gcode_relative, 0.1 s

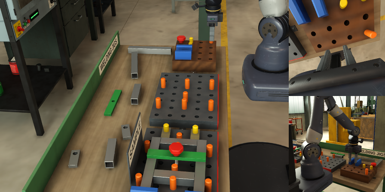R 311 -173 137, 0 1 -100, -1 -100 -1, 35. Base. Camera 315 1428 842, 17 -82 -54, -98 -17 -6

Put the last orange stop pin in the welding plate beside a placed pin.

G91 G1 X0.5 Y-23.0 Z-1.4
